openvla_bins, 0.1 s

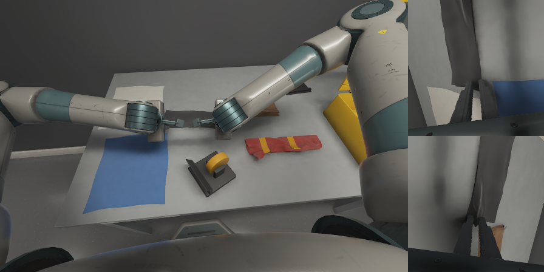R 59 -54 658, -2 -1 100, -3 -100 -1, 14. L -159 -48 654, -2 -1 100, 3 100 1, 14. Base. Head -6 54. Camera 1387, 0 -58 -82

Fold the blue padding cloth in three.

128 125 124 121 128 128 33 128 125 123 120 128 128 34 128 128 128 128 128
